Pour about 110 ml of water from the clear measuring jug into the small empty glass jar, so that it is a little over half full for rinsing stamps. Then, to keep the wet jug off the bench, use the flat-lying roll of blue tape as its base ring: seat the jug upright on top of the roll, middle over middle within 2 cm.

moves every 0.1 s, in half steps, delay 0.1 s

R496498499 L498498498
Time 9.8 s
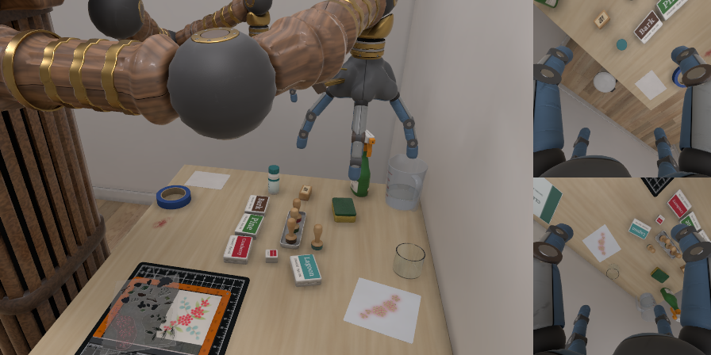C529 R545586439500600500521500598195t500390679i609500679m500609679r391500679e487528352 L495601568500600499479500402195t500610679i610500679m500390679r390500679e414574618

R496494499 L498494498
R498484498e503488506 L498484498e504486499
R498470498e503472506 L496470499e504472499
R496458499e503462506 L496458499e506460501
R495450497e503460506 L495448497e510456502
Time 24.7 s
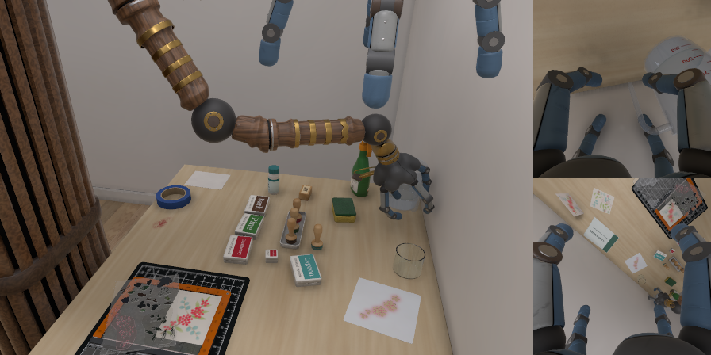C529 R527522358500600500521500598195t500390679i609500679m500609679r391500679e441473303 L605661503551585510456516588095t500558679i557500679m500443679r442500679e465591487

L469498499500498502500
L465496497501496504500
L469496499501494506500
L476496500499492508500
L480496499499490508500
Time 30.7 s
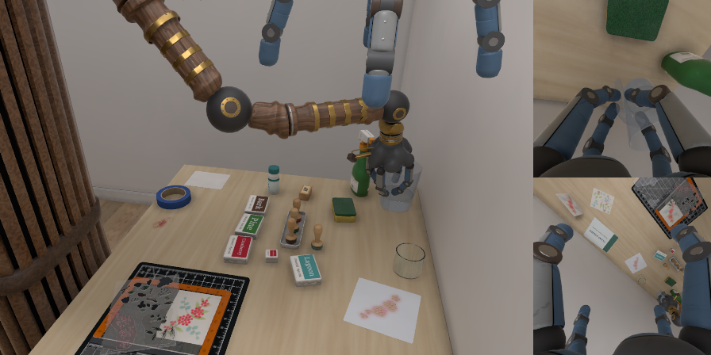C529 R527522358500600500521500598195t500390679i609500679m500609679r391500679e440473303 L591655512515597519421500562019t500519679i517500680m500481680r452500679e476582483

Lt500481489i474500483m500529482r529500488
Lr528500489
Lm501527483
hold
hold
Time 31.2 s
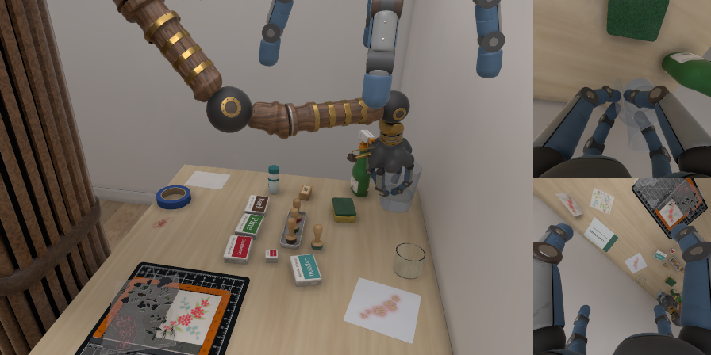C529 R527522358500600500521500598195t500390679i609500679m500609679r391500679e440473303 L591655512515597519421500562015t500517678i516500678m500482679r455500678e476582483

hold
hold
L499496504
hold
hold
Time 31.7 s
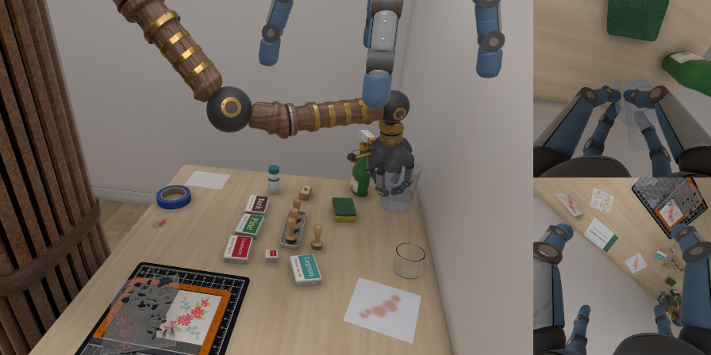C529 R527522358500600500521500598195t500390679i609500679m500609679r391500679e440473303 L591655512515597519421500562015t500517678i516500678m500482679r455500678e476582483

hold
L496486501
L496474501
L498464498
L497450496t500481488i473500482m501529481r530500487
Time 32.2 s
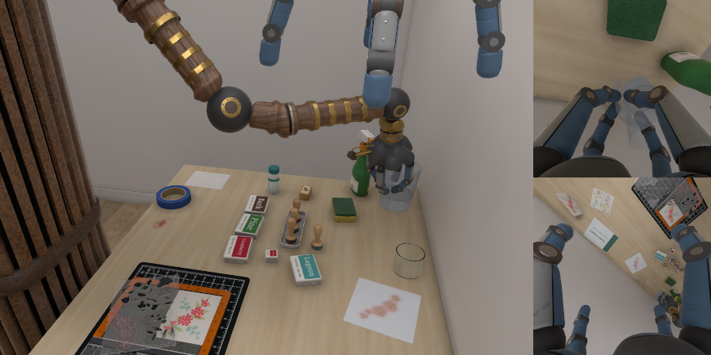C529 R527522358500600500521500598195t500390679i609500679m500609679r391500679e440473303 L591652512515597518421500562015t500517678i516500678m499482679r454500679e476582483

L495438495t500478486i470500479m501532478r533500485
L493432491t500476485i467500476m501535475r537500483
L493426483502498500500t500476485i465500475m502537474r538500482e510482476
L493420471502496500500e512478470
L489424445502494500500e505478465
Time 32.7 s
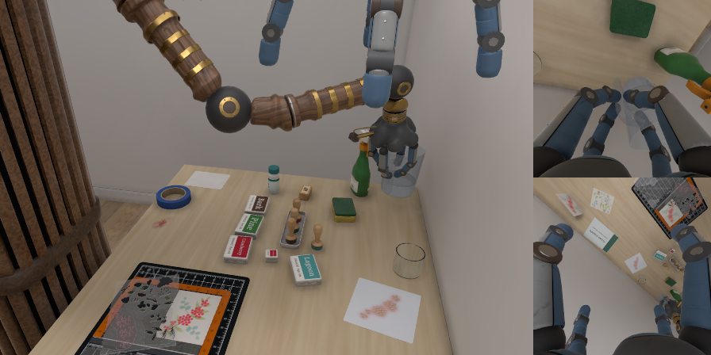C529 R527522358500600500521500598195t500390679i609500679m500609679r391500679e440473303 L590634508514597518421501561014t500516678i516500678m499482679r455500679e477579477

L484438424504492499500e498480458
L480460408504492499500e491482455
L480478398502492500500e489484457
L480492394502492500500e489484457
L480496396502492500500e490482459
